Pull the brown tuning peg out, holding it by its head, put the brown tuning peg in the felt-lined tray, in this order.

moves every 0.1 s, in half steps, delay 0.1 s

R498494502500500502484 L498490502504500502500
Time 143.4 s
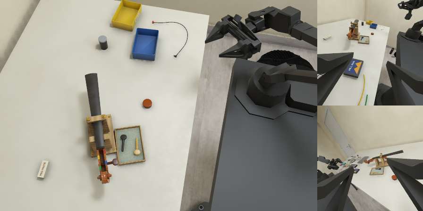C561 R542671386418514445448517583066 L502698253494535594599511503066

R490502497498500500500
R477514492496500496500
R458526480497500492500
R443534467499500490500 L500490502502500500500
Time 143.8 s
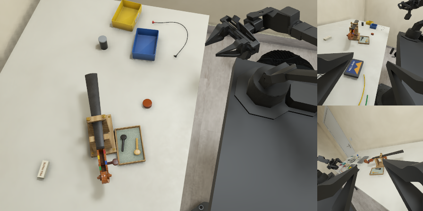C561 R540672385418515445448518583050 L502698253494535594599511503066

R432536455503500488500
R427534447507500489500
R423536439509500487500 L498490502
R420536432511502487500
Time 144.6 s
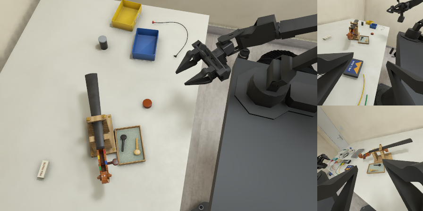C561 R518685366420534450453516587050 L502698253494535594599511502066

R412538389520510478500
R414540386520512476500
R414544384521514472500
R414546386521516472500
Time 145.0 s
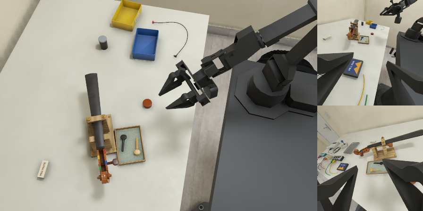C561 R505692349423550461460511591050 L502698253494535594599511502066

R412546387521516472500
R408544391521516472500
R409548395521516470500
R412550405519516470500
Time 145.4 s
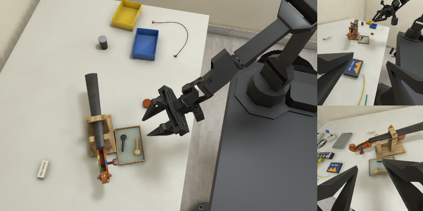C561 R492701333429566475470504595050 L502698253494535594599511502066

R423544421517514471500
R434536436512510477500
R450524453508508483500
R465512467503504490500
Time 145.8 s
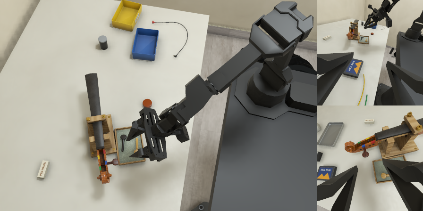C561 R481709323439578486477499597050 L502698253494535594599511502066

R476500478500502496500
R485492485500500500500
hold
hold
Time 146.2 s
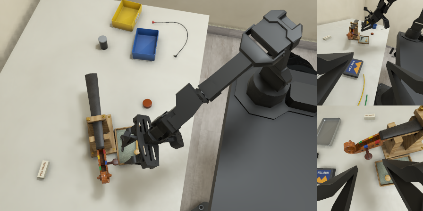C561 R479711321441580488478499597050 L502698253494535594599511502066

R491484493498500504490
R478490494
R465500493495500508500
R457510490
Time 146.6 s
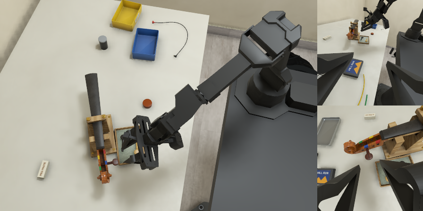C561 R478712321441580488478499597040 L502698253494535594599511502066

R453516488495500510500
R459512488
R465506491495500508500
R472498493
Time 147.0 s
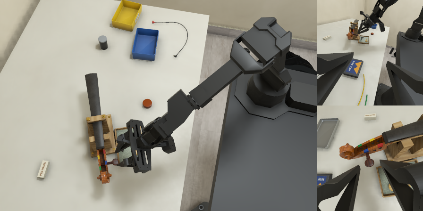C561 R473717320440579487478499597040 L502698253494535594599511502066

R478492494
R482486494495500506500
hold
hold
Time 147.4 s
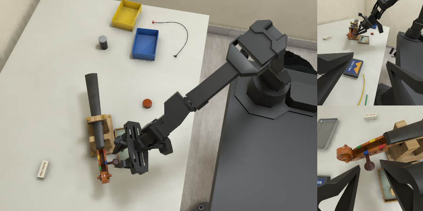C561 R472718319439578486478500597040 L502698253494535594599511502066

hold
R486490495495502506496
R483498492495502506493
R481500492
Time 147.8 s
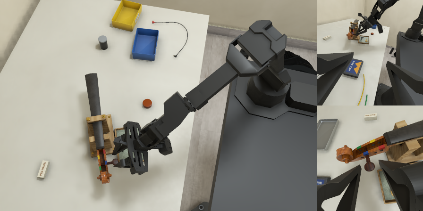C561 R471719319439578486478501598033 L502698253494535594599511502066

R481498490
hold
R484486495497500506467
hold
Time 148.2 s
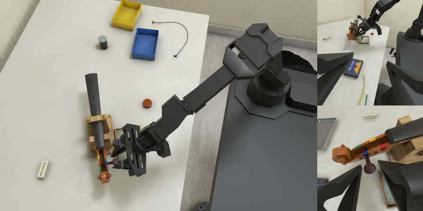C561 R471721318439578486478501598020 L502698253494535594599511502066

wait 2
R488482497
R496490498506500503500
R504498498518500502500
R510506499530500503500
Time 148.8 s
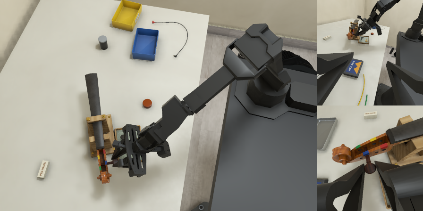C561 R471721318439578488478498598020 L502698253494535594599511502066

R514512497538500504500
R516512498544500504500
R516512499546500504500
R514512499542500504500
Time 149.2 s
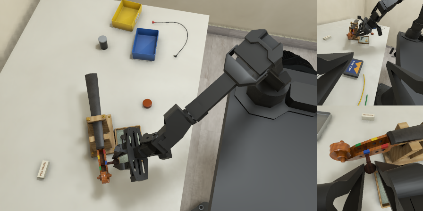C561 R472721319435576504479477595020 L502698253494535594599511502066

R512508499536500503500
R510494499514500501500
R508478497492500501500
R508476497474500498500
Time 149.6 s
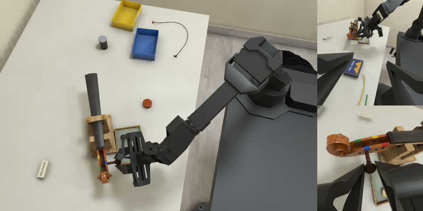C561 R472721319434574513479465591020 L502698253494535594599511502066

R510476497466500495500
R510474497470502497500
hold
R506474497488502501500
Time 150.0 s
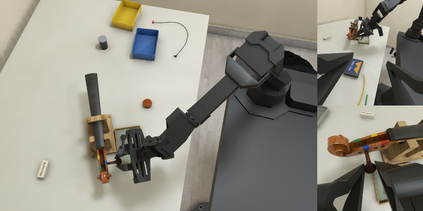C561 R473722319436577503478478595020 L502698253494535594599511502066

hold
hold
R510462497491500505500
R516452498489500507500
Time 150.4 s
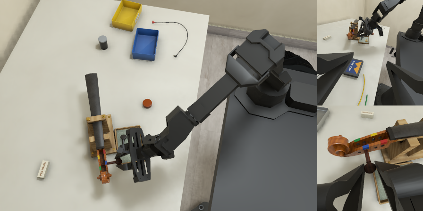C561 R473722319436577502478480596020 L502698253494535594599511502066

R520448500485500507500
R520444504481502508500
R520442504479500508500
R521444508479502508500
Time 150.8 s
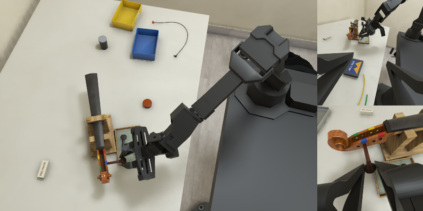C561 R477721320437578498479485597020 L502698253494535594599511502066

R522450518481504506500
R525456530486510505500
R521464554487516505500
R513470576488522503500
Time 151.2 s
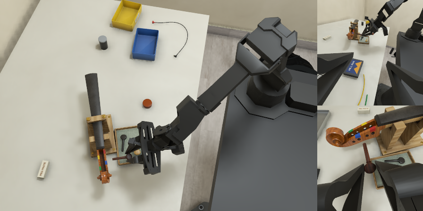C561 R482721325438578496483491598022 L502698253494535594599511502066

R505478593486526503500
R499486600484528501500
R493498600486528499500
R489508593488528497500
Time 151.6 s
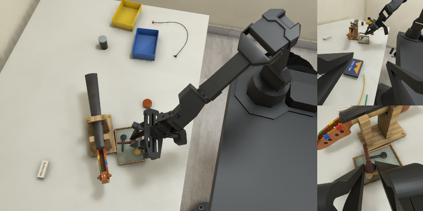C561 R483725339441580501497497600020 L502698253494535594599511502066

R489516575490526497500
R491522555492522497500
R495522534
R498520518
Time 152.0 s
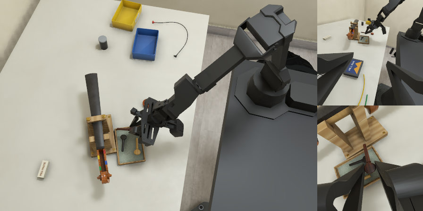C561 R482728349443582505510501599020 L502698253494535594599511502066

R499510508498502500500
hold
hold
hold
R504508498500500500500
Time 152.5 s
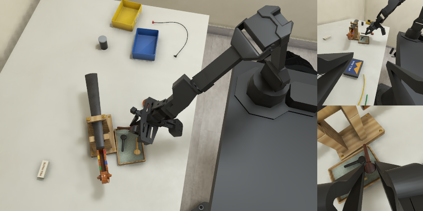C561 R482730350443582505511501599020 L502698253494535594599511502066

R508520497500498498500
R508532497
R506536499500496496500
R502532498
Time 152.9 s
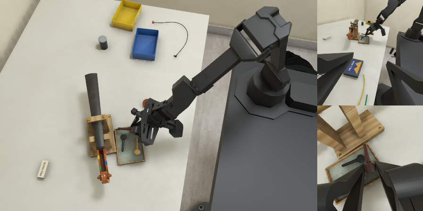C561 R482733350444583505511501599020 L502698253494535594599511502066

R500524500
hold
hold
hold
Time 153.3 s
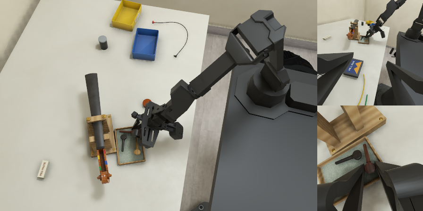C561 R483737350445584505509501600020 L502698253494535594599511502066

R498494500498500502510
R498490500498500504506
R496482500
R494472499497500506500
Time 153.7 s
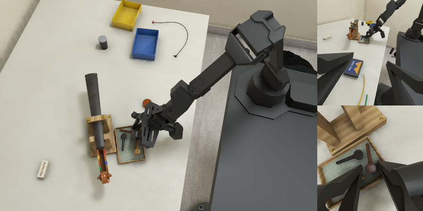C561 R483737350445583504509501600026 L502698253494535594599511502066

R490458499495500508500
R490442499495502512506
R500420498497502510500
R514396495497502508526
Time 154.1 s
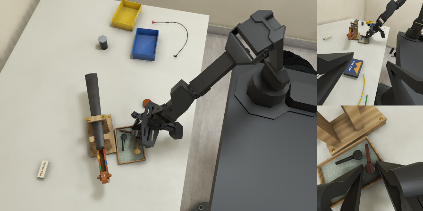C561 R483736350445583504509501600032 L502698253494535594599511502066

R531370493499500506500
R541354492497500506512
R543354492
R541368494495500506500
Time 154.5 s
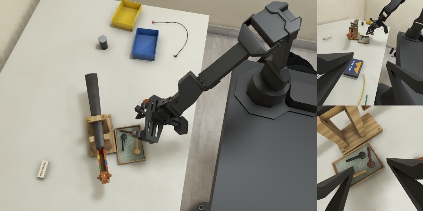C561 R487722350445583505509500600066 L502698253494535594599511502066

R529400495
hold
hold
R502466498
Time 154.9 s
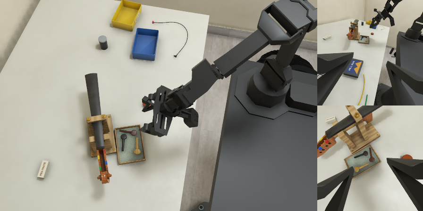C561 R492711349445583505510500600066 L502698253494535594599511502066

hold
hold
hold
hold
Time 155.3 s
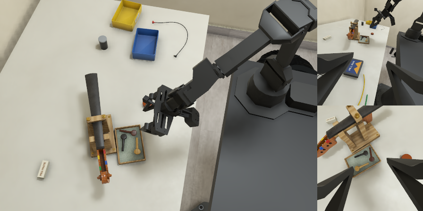C561 R492711349445583505510500600066 L502698253494535594599511502066

hold
hold
hold
hold
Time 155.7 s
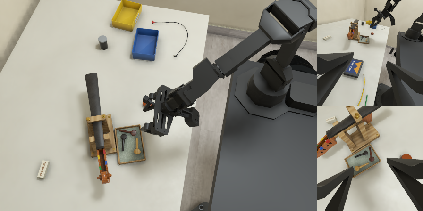C561 R492711349445583505510500600066 L502698253494535594599511502066

done
